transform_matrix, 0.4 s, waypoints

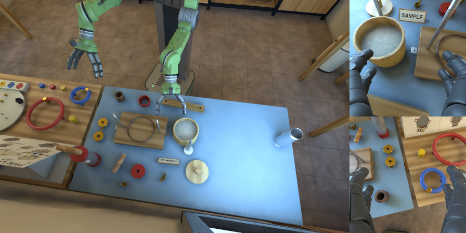R 656 -117 232, 70 7 -71, 10 -100 0, 126, tips 18 -74 147, 18 74 147, -18 74 147, -18 -74 147. L 628 326 119, 64 31 -70, 44 -90 0, 116, tips 18 66 147, 18 -66 147, -18 -66 147, -18 66 147. Base. Camera 964 502 909, -37 -17 -91, -42 91 0
right matrix: 0.706 0.096 0.701 0.656 0.070 -0.995 0.066 -0.117 0.704 0.002 -0.710 0.232; gripper: 0.126; thumb: 0.018 -0.074 0.147; index: 0.018 0.074 0.147; middle: -0.018 0.074 0.147; ring: -0.018 -0.074 0.147
left matrix: 0.631 0.435 0.642 0.628 0.303 -0.900 0.312 0.326 0.714 -0.002 -0.700 0.119; gripper: 0.116; thumb: 0.018 0.066 0.147; index: 0.018 -0.066 0.147; middle: -0.018 -0.066 0.147; ring: -0.018 0.066 0.147
base: 0.000 0.000 0.000

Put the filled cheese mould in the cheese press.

right matrix: 0.706 0.096 0.702 0.656 0.070 -0.995 0.066 -0.117 0.705 0.002 -0.710 0.232
left matrix: 0.615 0.470 0.634 0.626 0.324 -0.883 0.340 0.362 0.719 -0.003 -0.695 0.116; gripper: 0.126; thumb: 0.018 0.083 0.141; index: 0.018 -0.086 0.140; middle: -0.018 -0.085 0.140; ring: -0.018 0.085 0.140
